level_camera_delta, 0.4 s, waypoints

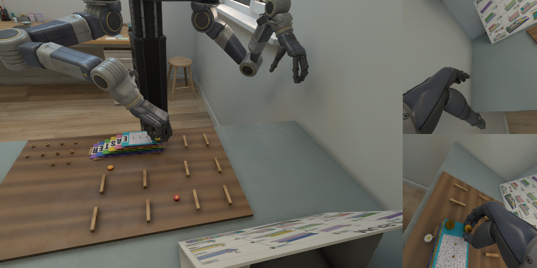R -110 439 530, -1 100 0, 100 1 -6, 13, tips 14 33 124, 24 60 126, 6 63 125, -10 40 63, -21 39 57. L 332 279 746, 3 100 -3, -56 4 83, 96, tips 15 12 123, 21 -106 124, 4 -106 125, -13 -107 122, -28 -104 102. Base. Camera 1311, 5 62 79, 100 -8 0

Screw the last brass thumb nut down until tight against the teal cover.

R500501501499568500487t503512496i498491497m500493498r500500496l500501496 L500500499500500500500t500500500 B500500500
